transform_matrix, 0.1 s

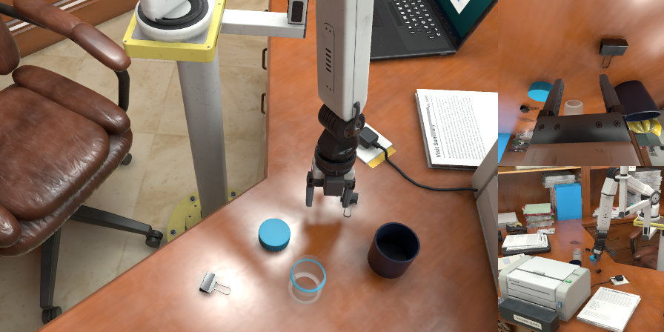R 331 305 45, 17 2 -98, -7 100 0, 56. Camera 808 212 778, -59 -7 -80, -11 99 0
matrix: -0.983 -0.067 0.173 0.331 -0.065 0.998 0.016 0.305 -0.174 0.004 -0.985 0.045; gripper: 0.056

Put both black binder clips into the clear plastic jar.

matrix: -0.983 -0.065 0.173 0.331 -0.063 0.998 0.016 0.305 -0.174 0.005 -0.985 0.045
